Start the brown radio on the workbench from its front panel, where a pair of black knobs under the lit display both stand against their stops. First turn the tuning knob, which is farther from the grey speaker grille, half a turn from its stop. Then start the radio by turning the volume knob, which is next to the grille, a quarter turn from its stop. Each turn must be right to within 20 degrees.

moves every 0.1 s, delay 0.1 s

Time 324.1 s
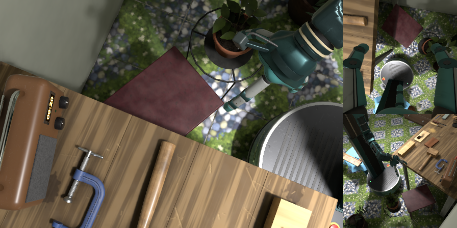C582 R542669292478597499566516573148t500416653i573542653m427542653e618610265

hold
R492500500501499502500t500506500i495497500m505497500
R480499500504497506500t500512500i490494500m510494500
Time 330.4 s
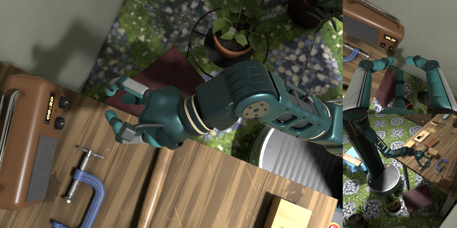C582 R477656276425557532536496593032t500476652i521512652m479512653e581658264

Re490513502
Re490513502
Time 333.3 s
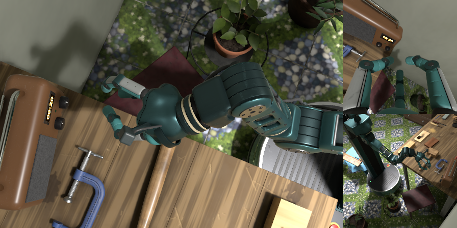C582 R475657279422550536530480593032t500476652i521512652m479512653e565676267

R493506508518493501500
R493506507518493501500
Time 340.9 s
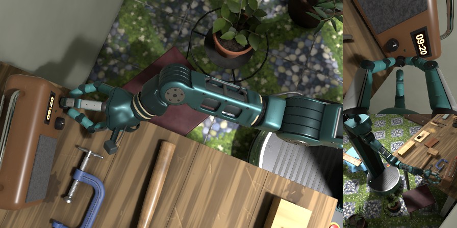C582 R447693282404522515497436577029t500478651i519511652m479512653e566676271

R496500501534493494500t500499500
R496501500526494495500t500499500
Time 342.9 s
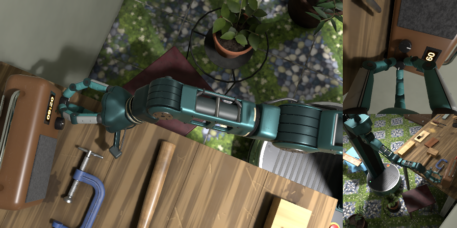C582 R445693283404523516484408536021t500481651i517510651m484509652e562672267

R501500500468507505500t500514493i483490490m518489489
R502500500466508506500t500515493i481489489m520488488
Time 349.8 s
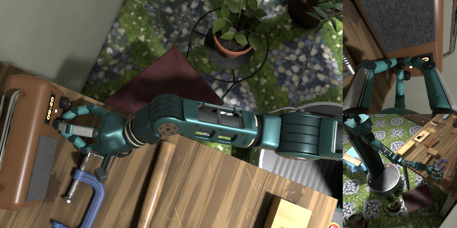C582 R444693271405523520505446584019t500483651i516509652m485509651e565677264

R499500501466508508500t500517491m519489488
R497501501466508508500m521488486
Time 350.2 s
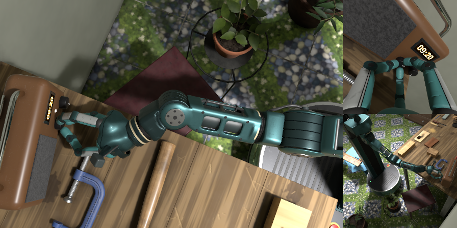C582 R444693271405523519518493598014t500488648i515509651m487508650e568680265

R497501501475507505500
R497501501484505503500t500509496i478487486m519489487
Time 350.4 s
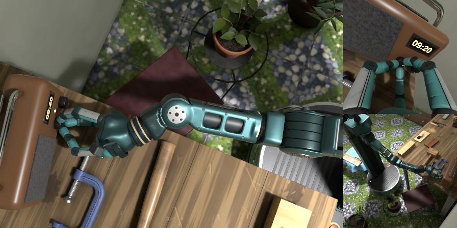C582 R444692271404523519522511597014t500488648i515509651m487508651e568680265

Rt500501500i489493493m509495494
Rt500491504i501501500m497502500
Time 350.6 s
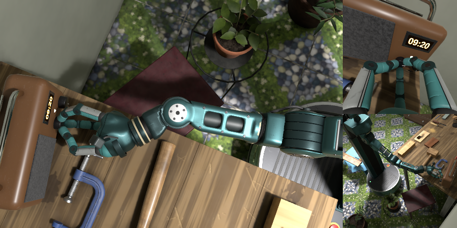C582 R444692271405523519525525594014t500488648i515509651m486508651e568681265

R497502501t500487505i506503501m493504502
Rt500486505i507504501m491505502
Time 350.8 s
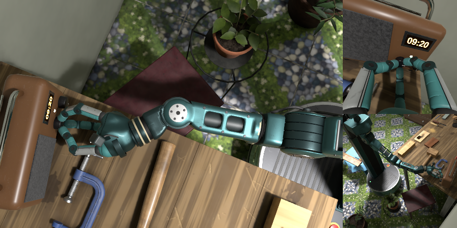C582 R444692271405523519525526593014t500488648i515509651m486508650e568681265

Rt500485505i507504501m493504502
Ri503501501m497502501
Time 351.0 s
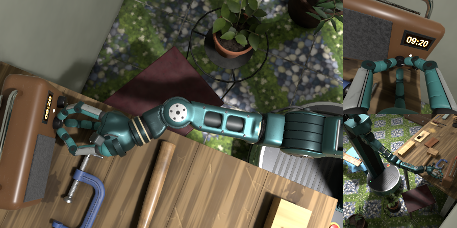C582 R444693271405523520526525593027t500479651i519511652m481511652e568681265

R500499499t500500501
Rt500503499i499499500
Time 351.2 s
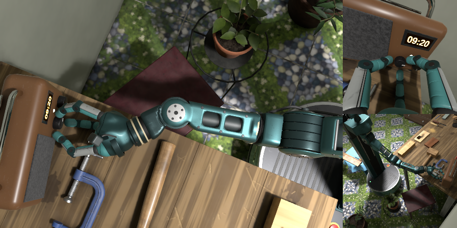C582 R443693271405523520526525593036t500472653i522513652m478512652e568680265

Rt500504499m501500500
hold
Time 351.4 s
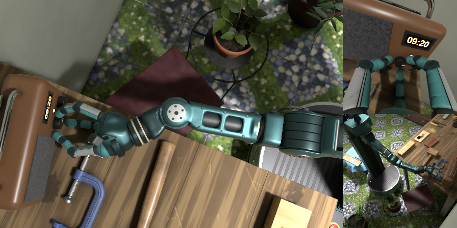C582 R443693271405523520526525593034t500475653i522512653m478512653e568680265

hold
hold
R507496499
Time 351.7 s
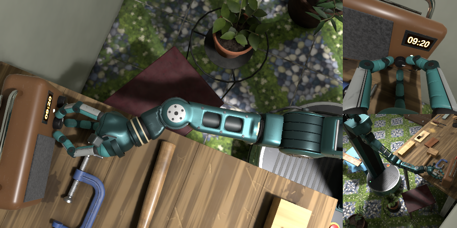C582 R444693271405523520526525593033t500475652i521512652m479512653e568680265

R513492498502499500500
R518487497507497498500
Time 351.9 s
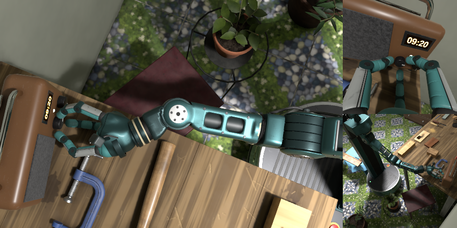C582 R445692271405523520525525594033t500475652i521512652m479512653e569681265

R519483497513496495500t500497500i502501500m498501500
R520482498516496492500t500492500i507504500m493504500
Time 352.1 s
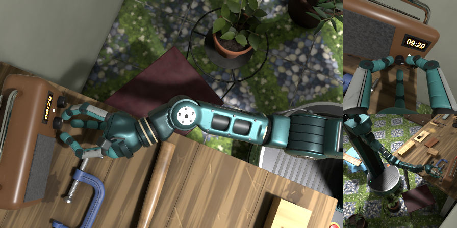C582 R449689270405523519523518596033t500475652i521512652m479512653e572685264

R520482499517496491500t500487500i512507500m488507500
R520482500516495491500t500489500
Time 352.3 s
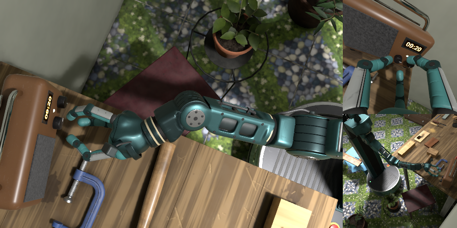C582 R454684269406528519521502598046t500468653i527515652m473515653e574687264

R520482500516495491500
R520483500516496492500
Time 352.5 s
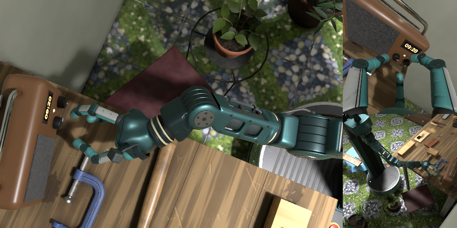C582 R457682269407530519518493598057t500463653i532518653m468518653e575687264

R520483500516496492500
R518487500514496493500
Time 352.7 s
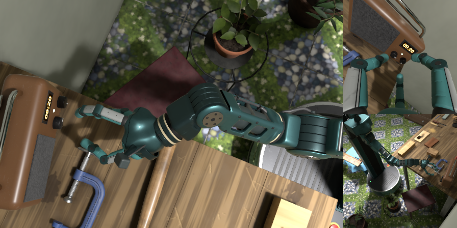C582 R463678270408534520513478597061t500462653i533519652m467519653e574687264

R514489500511497494500
R508495500
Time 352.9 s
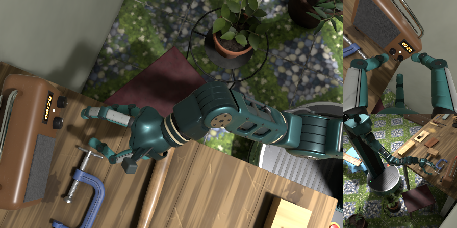C582 R465676270409536521510471595061t500462653i533519652m467519653e574687264

hold
R500500500500500500500
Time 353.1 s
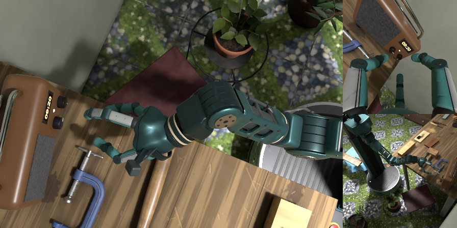C582 R467675270409537521509468594061t500462653i533519652m467519653e574686264

hold
hold
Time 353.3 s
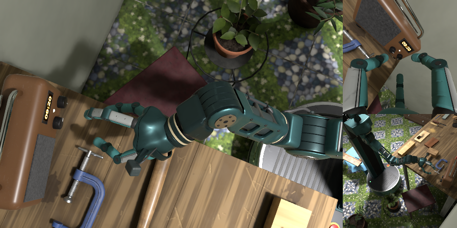C582 R467675270409537521509468594061t500462653i533519652m467519653e574686264

hold
hold
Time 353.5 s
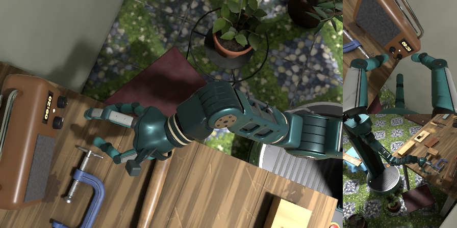C582 R467675270409537521509468594061t500462653i533519652m467519653e573686264

hold
hold
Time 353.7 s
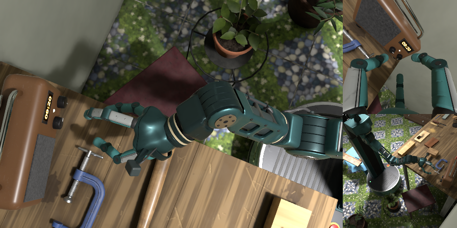C582 R467675270409537521509468594061t500462653i533519652m467519653e573686264

hold
hold
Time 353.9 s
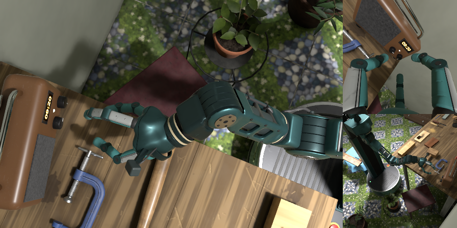C582 R467675270409537521509468594061t500462653i533519652m467519653e573686264

done
